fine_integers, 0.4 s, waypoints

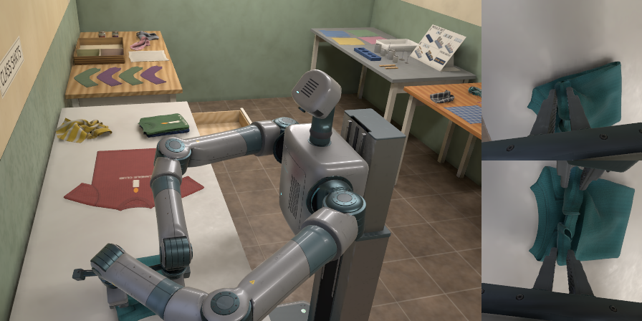R 524 120 824, 5 -41 -91, 2 -91 41, 20. L 656 121 823, -5 -41 -91, 4 -91 41, 19. Base. Camera 590 1092 1805, -23 -84 -49, -97 24 4
52372,12002,82410,27138,470,636,1966,65642,12135,82343,27148,455,-757,1948,0,0,0

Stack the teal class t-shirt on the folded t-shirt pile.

52299,14941,82671,29034,516,672,2266,65508,15027,82660,29074,558,-740,2348,0,-7,4
